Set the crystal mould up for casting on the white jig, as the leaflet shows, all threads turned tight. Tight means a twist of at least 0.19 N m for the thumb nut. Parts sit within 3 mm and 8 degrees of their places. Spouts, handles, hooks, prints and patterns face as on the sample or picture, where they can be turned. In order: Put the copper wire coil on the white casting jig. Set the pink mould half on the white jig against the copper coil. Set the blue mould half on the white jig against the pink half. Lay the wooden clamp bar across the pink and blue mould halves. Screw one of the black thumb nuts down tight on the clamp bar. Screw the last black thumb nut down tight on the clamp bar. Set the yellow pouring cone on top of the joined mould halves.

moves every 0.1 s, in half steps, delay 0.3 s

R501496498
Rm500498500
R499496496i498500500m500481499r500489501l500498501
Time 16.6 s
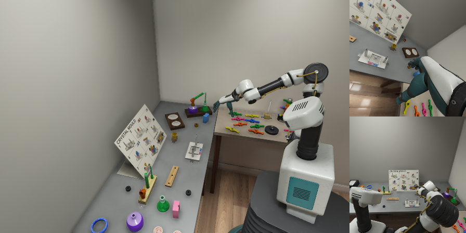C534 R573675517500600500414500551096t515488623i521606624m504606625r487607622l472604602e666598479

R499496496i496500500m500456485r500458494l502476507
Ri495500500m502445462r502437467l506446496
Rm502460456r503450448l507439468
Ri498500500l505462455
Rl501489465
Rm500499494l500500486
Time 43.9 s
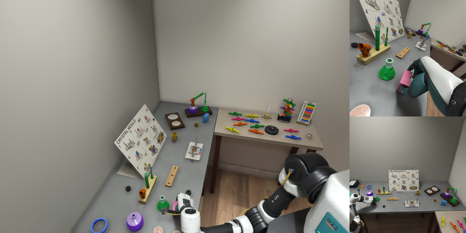C534 R498727392469592525516479596033t515513624i515579625m506544575r490540566l479539560e585709363

R506468492498486499500t500516498m500500497r500500497l501500497
R514466484495468495500m500500497r500500497
R521466478494456493500m500500497r500500497l500500498
R524466475492450494500m500500497r500500497l500500498
R524466475492448494500
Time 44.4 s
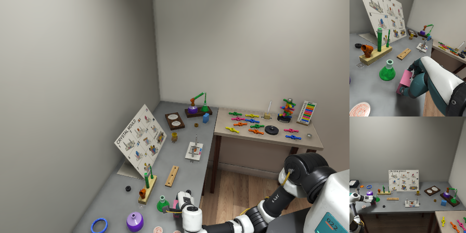C534 R499722390469593519504481598032t515514624i515577625m506544569r490540561l480539555e588710364

R524466475492448494500t502516498m500500497r500501498l500501498
R522468473492448492500
R522468473492448492500
R520468476492450492500t501516498m500501498r499501499l500501499
R519470476492454494500
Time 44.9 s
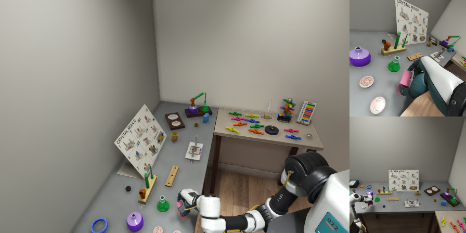C534 R504716384470595501464488592032t515514624i515577625m506544565r491540558l479540552e597711368

R515476479495462495500
R510482485495472495500r500502499l500501500
R508488490497484497500
R502492493498492499500
hold
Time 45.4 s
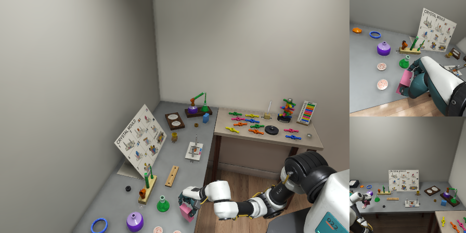C534 R509709378479596483429497570032t515514624i515577625m506545563r490542556l478541551e601709384

hold
R501496498
hold
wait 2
B500496497
B501490491
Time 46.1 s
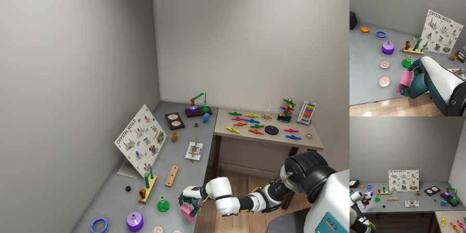C534 R510708377481596481426498568032t515514624i515577625m506545563r490543556l478542551e601708387

B501482484
B501475477
B501468472
B501462467
B501456462
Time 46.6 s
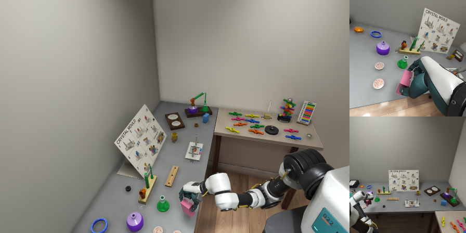C534 R510708388480596483429498571032t515514624i515577625m506545563r490543556l478542551e602708395

B501453458
B501450454
B500448453
B500446452
B501445451
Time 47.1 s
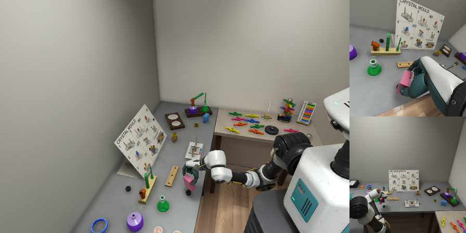C534 R515708427478596485440498580032t515514624i515577625m506545563r490543556l478542551e607708420

Rt500516498 B501447453
B501448454
B501451456
B501455460
B500461465
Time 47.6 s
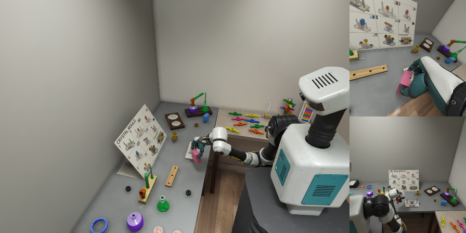C534 R528708468475596489454498589032t514514624i515577625m506545563r490543556l478542551e616708443

B500466470
B501472475
B501479481
B501486487
hold
